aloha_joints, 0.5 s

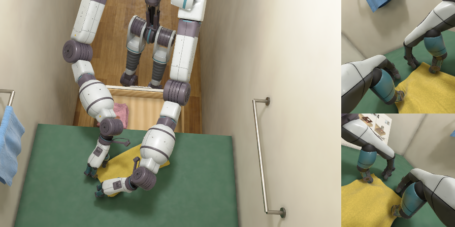R joints 50 7 -61 72 -2 -71 77, 787 99 826, 18 5 -98, 95 -27 16, 45, tips 22 26 153, 30 91 155, 6 91 155. L joints 50 12 -8 46 58 -66 -61, 855 187 827, 4 -21 -98, -63 75 -19, 42, tips 21 -29 153, 30 -92 154, 6 -92 155. Torso joints 569. Base. Camera 1155 445 2385, -46 -8 -88, -38 92 11
[0.869, 0.209, -0.144, 0.807, 1.019, -1.159, -1.066, 0.36, 0.021, -0.029, 0.153, 0.030, -0.092, 0.154, 0.006, -0.092, 0.155, 0.874, 0.120, -1.072, 1.254, -0.038, -1.236, 1.337, 0.38, 0.022, 0.026, 0.153, 0.030, 0.091, 0.155, 0.006, 0.091, 0.155, 0.569, 0.000, 0.000, 0.000]

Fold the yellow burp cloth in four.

[0.861, 0.213, -0.141, 0.820, 1.022, -1.162, -1.064, 0.41, 0.022, -0.023, 0.153, 0.030, -0.091, 0.154, 0.006, -0.090, 0.154, 0.875, 0.120, -1.073, 1.255, -0.042, -1.236, 1.338, 0.40, 0.020, 0.023, 0.153, 0.030, 0.091, 0.155, 0.006, 0.091, 0.155, 0.569, 0.000, 0.000, 0.000]
